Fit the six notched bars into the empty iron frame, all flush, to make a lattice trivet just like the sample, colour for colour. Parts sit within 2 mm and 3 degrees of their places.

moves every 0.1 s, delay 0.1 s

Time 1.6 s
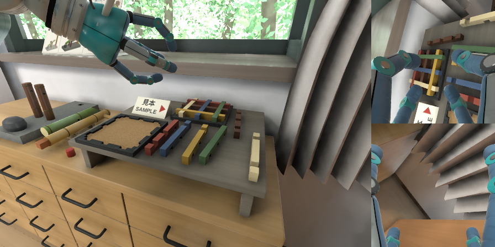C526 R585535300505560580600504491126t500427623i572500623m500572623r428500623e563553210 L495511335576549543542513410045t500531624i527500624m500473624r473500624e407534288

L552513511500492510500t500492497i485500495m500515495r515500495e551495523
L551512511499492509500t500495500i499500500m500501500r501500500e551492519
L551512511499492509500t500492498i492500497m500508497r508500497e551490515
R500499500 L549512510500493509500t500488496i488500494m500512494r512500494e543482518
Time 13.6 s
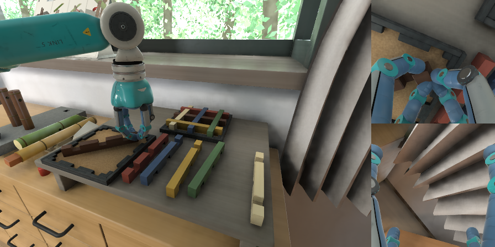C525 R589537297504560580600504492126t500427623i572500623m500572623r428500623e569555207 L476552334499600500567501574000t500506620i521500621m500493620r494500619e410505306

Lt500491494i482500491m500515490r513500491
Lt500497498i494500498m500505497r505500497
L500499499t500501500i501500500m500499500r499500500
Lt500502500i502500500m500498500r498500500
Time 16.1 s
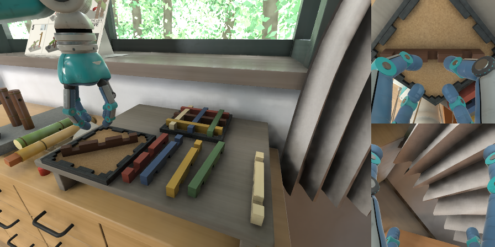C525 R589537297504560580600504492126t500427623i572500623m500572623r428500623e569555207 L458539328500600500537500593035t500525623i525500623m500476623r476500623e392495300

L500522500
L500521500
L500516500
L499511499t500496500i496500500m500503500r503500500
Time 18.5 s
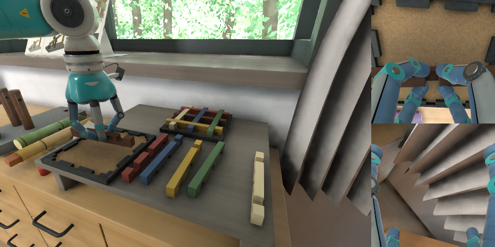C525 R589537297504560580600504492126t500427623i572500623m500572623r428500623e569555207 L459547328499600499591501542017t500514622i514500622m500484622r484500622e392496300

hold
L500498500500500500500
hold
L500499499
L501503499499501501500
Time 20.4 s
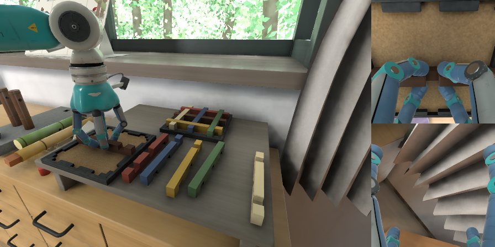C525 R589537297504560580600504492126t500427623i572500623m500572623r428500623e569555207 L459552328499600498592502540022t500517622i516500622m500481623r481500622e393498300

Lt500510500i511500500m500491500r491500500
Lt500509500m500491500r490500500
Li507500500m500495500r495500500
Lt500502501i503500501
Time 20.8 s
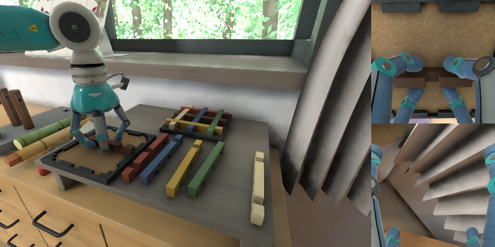C525 R589537297504560580600504492126t500427623i572500623m500572623r428500623e569555207 L459552328499600498592502540040t500526622i526500622m500473623r473500623e393498300

L500497499
L500488499r501500501
L499478500
L497472502501499501500
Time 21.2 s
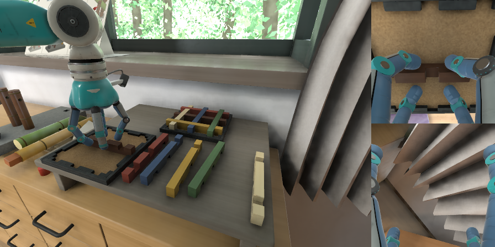C525 R589537297504560580600504492126t500427623i572500623m500572623r428500623e569555207 L459548328499600498592501540040t500526623i527500623m500473623r473500623e393496301

L493473506503497501500t500504500i504500500m500497501r496500500
L484480515507493500500t500513500i512500500m500488501r488500500
L474488523511488500500t500521500i520500500m500480501r479500500
L467492529514485500500t500525500i526500500m500474500r474500500
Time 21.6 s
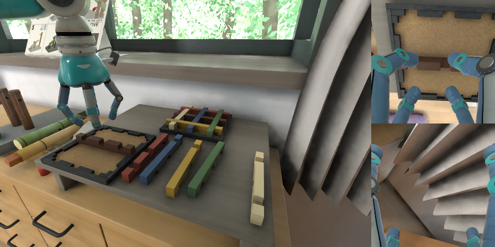C525 R589537297504560580600504492126t500427623i572500623m500572623r428500623e569555207 L452540335498600508587498550060t500538624i536500624m500464624r464500624e388490299

L464491533516484500500t500524499i528500499m500472499r472500499
L463491534517484499500t500527499i529500499m500471499r471500499
L463491534517485498500t500520499m500480499
L464492532516486497500
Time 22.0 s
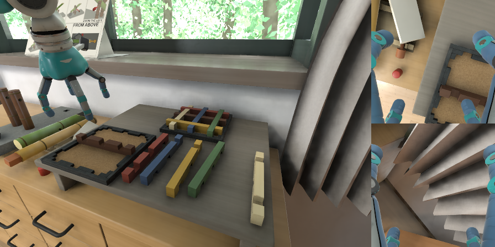C525 R589537297504560580600504492126t500427623i572500623m500572623r428500623e569555207 L436536350494595531572482567126t500569623i569500623m500430624r430500624e379486292

L468492529515487496500
L476494521511490497500
L485496513507494498500
L493497506
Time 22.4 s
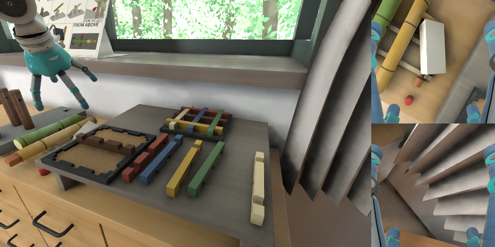C525 R589537297504560580600504492126t500427623i572500623m500572623r428500623e569555207 L425534361493589546560467573126t500573623i573500623m500427623r427500623e375484287

hold
L500499500501500500500
hold
L500499499
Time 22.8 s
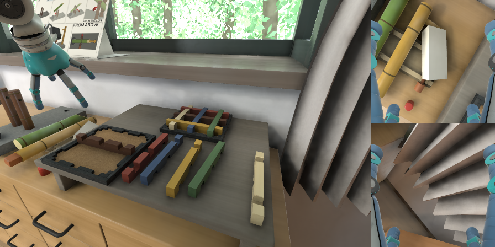C525 R589537297504560580600504492126t500427623i572500623m500572623r428500623e569555207 L424534361493588547560466572126t500573623i573500623m500427623r427500623e375484287

L500499499499501501500
L500503502496504503500
L500508505492508505500
L499516511485516509500
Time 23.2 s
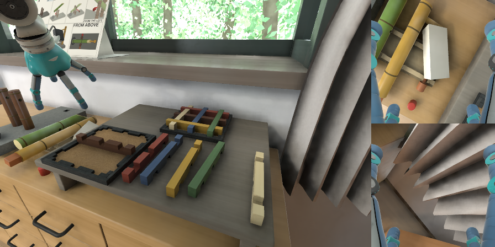C525 R589537297504560580600504492126t500427623i572500623m500572623r428500623e569555207 L424536362492590542566474570126t500573623i573500623m500427623r427500623e377485289

L499522515478524512500
L499526517475528511500
L499527517474529509500
L498527515476527506500
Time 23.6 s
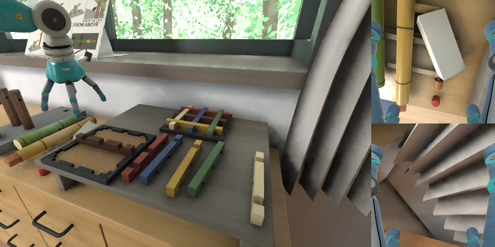C525 R589537297504560580600504492126t500427623i572500623m500572623r428500623e569555207 L423548369488599510591507542126t500573623i573500623m500427623r427500623e392489302

L498526513480522503500
L497524507488514502500
L496522501495507501500
L496517499
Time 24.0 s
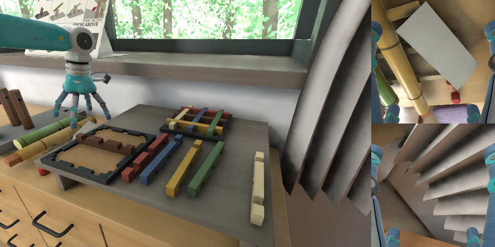C526 R589537297504560580600504492126t500427623i572500623m500572623r428500623e569555207 L423559371486599492597515517126t500573623i573500623m500427623r427500623e406494308

L497512499
L498506499
hold
hold
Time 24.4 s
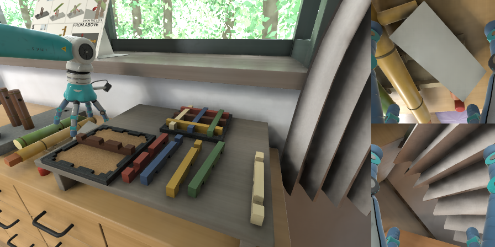C525 R589537297504560580600504492126t500427623i572500623m500572623r428500623e569555207 L422563371486599492597515517126t500573623i573500623m500427623r427500623e407495308

hold
L499500500500500499500
L499502500500500498500
L500505500500501498500
L500507499
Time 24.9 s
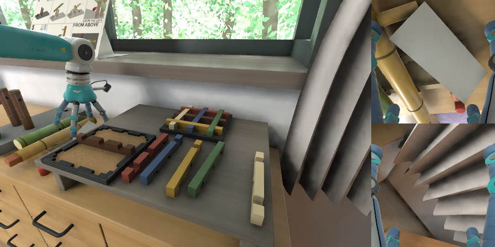C525 R589537297504560580600504492126t500427623i572500623m500572623r428500623e569555207 L422564372487599492598514517126t500573623i573500623m500427623r427500623e407496308

L499507499
L499505499
L499502499
hold
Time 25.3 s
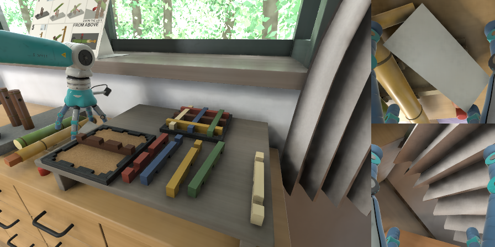C525 R589537297504560580600504492126t500427623i572500623m500572623r428500623e569555207 L422567371488599492598513516126t500573623i573500623m500427623r427500623e407498308

hold
Lt500495500i495500500m500504500r505500500
Lt500494500i494500500m500505500
Lt500494500m500505500r505500500
Lt500496500i496500500m500504500r504500500
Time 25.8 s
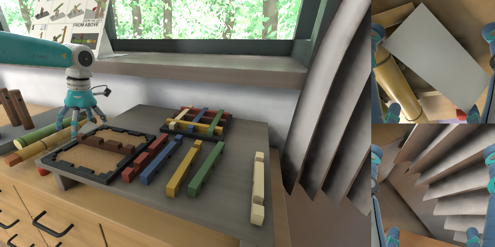C525 R589537297504560580600504492126t500427623i572500623m500572623r428500623e569555207 L421567371488599492598513516123t500568623i568500623m500432623r431500623e407498308

Lt500498501i495500501m500503501r505500501
Lt500494502i486500503m500511503r513500503
Lt500487503i476500504m500521504r523500504
Lt500485503i472500504m500524503r528500504
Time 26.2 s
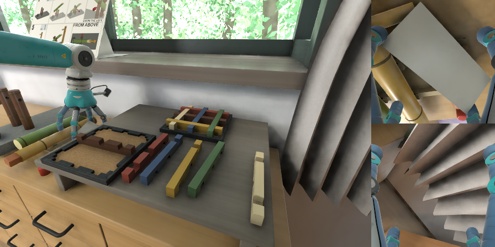C525 R589537297504560580600504492126t500427623i572500623m500572623r428500623e569555207 L421567371488599492598513516111t500563624i566500623m500438625r433500623e407498308

Li474500503r526500504
Lt500496501i476500503m500507500r524500504
Lt500514497i499500500m500479496r502500500
Lt500514496i499500499r502500499
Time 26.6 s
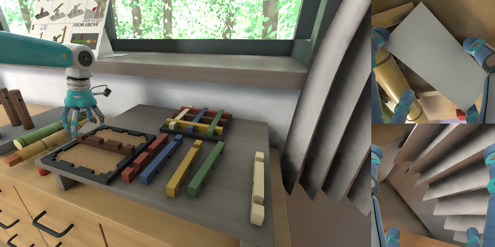C525 R589537297504560580600504492126t500427623i572500623m500572623r428500623e569555207 L421567371488599492598513516080t500551627i565500624m500458627r433500624e407498308

Lr503500499
L500496500r504500500
L500492500t500501500r505500501
L500488499i496500501r505500501
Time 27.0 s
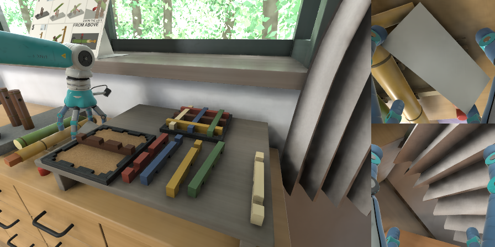C525 R589537297504560580600504492126t500427623i572500623m500572623r428500623e569555207 L421567371488599492598513516115t500564623i567500622m500436624r433500622e407497308

L500485499i495500501r506500501
L500487500
L500491500i494500502
L500495499r506500502
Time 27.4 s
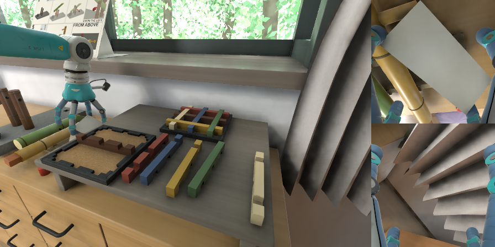C525 R589537297504560580600504492126t500427623i572500623m500572623r428500623e569555207 L421562372488599493598513516116t500565623i568500622m500435623r433500622e406495308

Li493500502r507500502
Li492500502
hold
L500498499t500498500i495500502m500502500r505500502
L500493499501499501500t500496501i490500503m500507502r510500503
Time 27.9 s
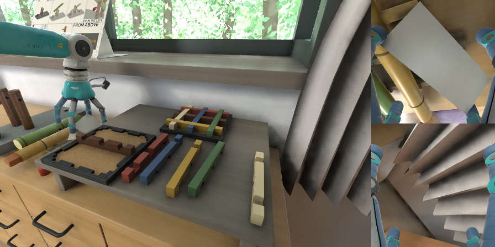C525 R589537297504560580600504492126t500427623i572500623m500572623r428500623e569555207 L421561371488599492598513516115t500564623i567500622m500436623r433500622e405494308

L500487499501498502500t500489502i481500503m500516502r520500503
L500477499502497504500t500484501i470500502m500525501r530500502
L500470499503496506500t500485501i468500502m500524500r532500501
L501470500504495506500i470500502m500515500r531500502
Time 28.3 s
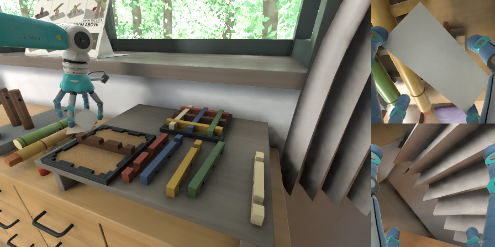C525 R589537297504560580600504492126t500427623i572500623m500572623r428500623e569555207 L421552371482598495596518521079t500549625i566500623m500457625r434500623e403490308

L503475500503496505500t500513498i496500500m500480498r504500500
L509484500i495500500m500476498r505500500
L516492501500499501500i494500500
L525497503i492500501r507500501
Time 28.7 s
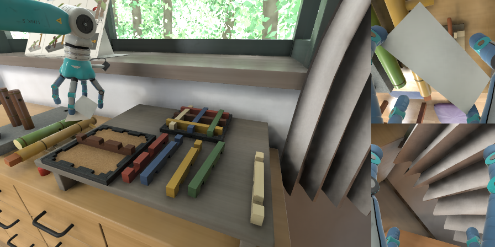C525 R589537297504560580600504492126t500427623i572500623m500572623r428500623e569555207 L425545372478597497594522525106t500561623i567500622m500441624r433500622e405487309

L531498504i491500502r508500502
L533499504i491500502r510500502
L533499504i490500502
L533498504i489500502r512500502
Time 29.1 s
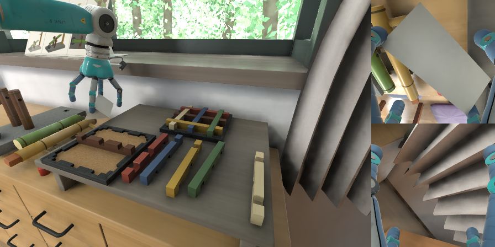C525 R589537297504560580600504492126t500427623i572500623m500572623r428500623e569555207 L439546374477597496594523525111t500562623i566500622m500438623r433500622e416488313

L532498504
L536499507500502500500i487500503r513500503
L537499509r514500503
L500500502499500502500t500501500m500499500
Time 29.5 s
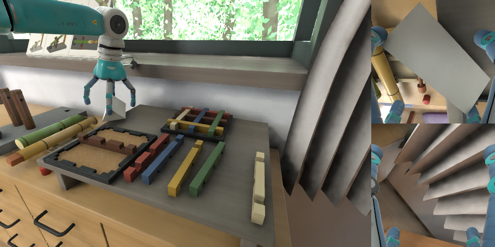C525 R590537298504560580600504492126t500427623i572500623m500572623r428500623e570555208 L446547375483598502594516529111t500562623i566500622m500438623r434500622e416489314

L500500501498499502500i486500503r515500503
Li485500503r515500503
Li484500503r516500503
hold
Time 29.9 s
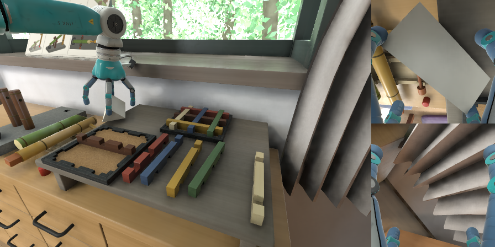C525 R589537297504560580600504492126t500427623i572500623m500572623r428500623e569555207 L445546374483599503594515531113t500563623i566500622m500437623r434500622e415489313

Li483500503r517500503
L499500499r518500503
L499500498i482500503
Li481500503r519500503
Lr520500503
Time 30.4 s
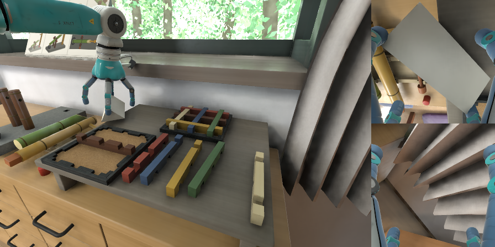C525 R589537297504560580600504492126t500427623i572500623m500572623r428500623e569555207 L445547374482598502594517530113t500563623i566500622m500437623r434500622e415489313

Li480500503
L499499499498500501500r521500503
L501499497498502498500i479500503r522500503
L503499494498503495500
L507498493499505491500i478500503r523500502
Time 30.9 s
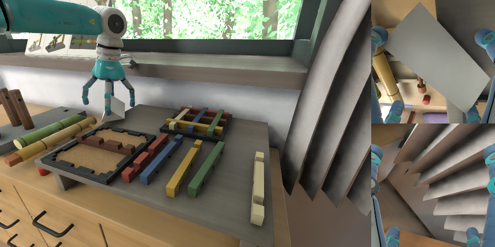C525 R589537297504560580600504492126t500427623i572500623m500572623r428500623e569555207 L446547373484599501595515528113t500563623i566500622m500437623r434500622e414489312

L510498493499507489500i477500503
L509500495499506491500r524500502
L505502497500503494500i476500503
L502506498500501497500i475500503r525500502
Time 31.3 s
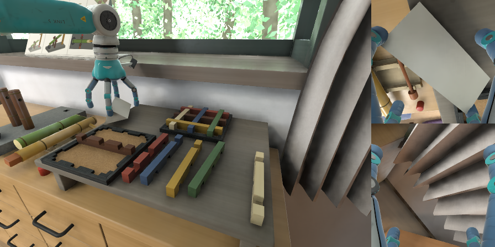C525 R589537297504560580600504492126t500427623i572500623m500572623r428500623e569555207 L450547371498600500598502520113t500563623i566500622m500437623r434500622e410491311

L500507499500501498500
L500505500501500498500i474500503r526500502
L500502501501499496500i473500503
L500501503502499492500r527500502
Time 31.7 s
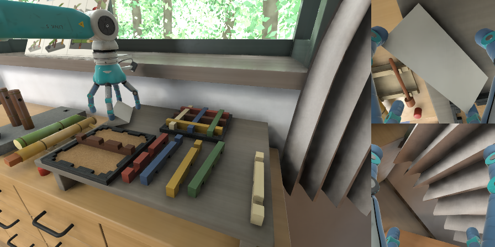C525 R589537297504560580600504492126t500427623i572500623m500572623r428500623e569555207 L450550371502600501598498519113t500563623i566500622m500437623r434500622e409493310

L500500504503499488500i472500503r528500502
L500499504503499486500
L500499505503499485500i471500502r529500502
L500500505503499485500
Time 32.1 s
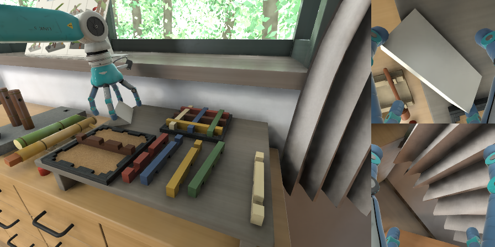C525 R589537297504560580600504492126t500427623i572500623m500572623r428500623e569555207 L451550373520598505596480520113t500563623i566500623m500437623r434500622e404495307

L500500505503499486500i470500502r530500502
L500500504503499488500
L500499503502499491500i469500502r531500502
L500499501501500495500
